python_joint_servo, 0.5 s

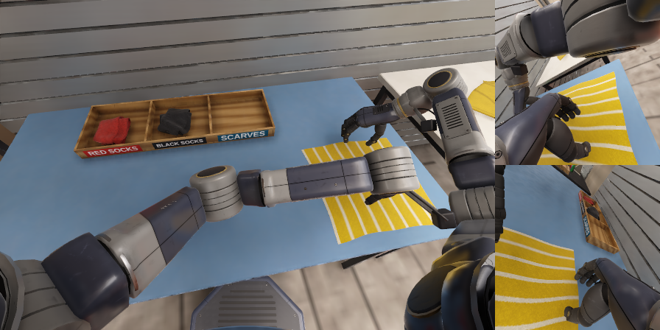R joints 49 68 -57 47 88 -92 -82, 560 -359 862, 0 0 -100, 27 96 0, 54, tips 15 12 124, 21 81 126, 4 81 125, -12 82 121, -28 84 109. L joints -38 64 -56 65 27 -73 35, 352 -336 895, 5 -3 -100, -58 82 -6, 54, tips 15 -12 124, 21 -81 125, 4 -81 125, -12 -82 121, -28 -84 109. Torso joints 527. Base. Head 0 55. Camera 106 -3 1377, 57 0 -82, 0 -100 0
right.servo_j([0.860, 1.184, -0.988, 0.826, 1.534, -1.612, -1.434])
right.gripper.move(0.054)
right.move_thumb(0.015, 0.012, 0.124)
right.move_index(0.021, 0.081, 0.126)
right.move_middle(0.004, 0.081, 0.125)
right.move_ring(-0.012, 0.082, 0.121)
right.move_little(-0.028, 0.084, 0.109)
left.servo_j([-0.665, 1.111, -0.975, 1.136, 0.468, -1.266, 0.603])
left.gripper.move(0.054)
left.move_thumb(0.015, -0.012, 0.124)
left.move_index(0.021, -0.081, 0.125)
left.move_middle(0.004, -0.081, 0.125)
left.move_ring(-0.012, -0.082, 0.121)
left.move_little(-0.028, -0.084, 0.109)
torso.move(0.527)
base.move(0.000, 0.000, 0.000)
head.move(-0.001, 0.961)

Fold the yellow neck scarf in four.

right.servo_j([0.811, 1.202, -0.988, 0.708, 1.543, -1.641, -1.567])
right.move_ring(-0.012, 0.081, 0.121)
left.servo_j([-0.903, 1.182, -0.937, 0.738, 0.562, -1.074, 0.481])
left.move_middle(0.004, -0.082, 0.125)
left.move_little(-0.027, -0.084, 0.109)
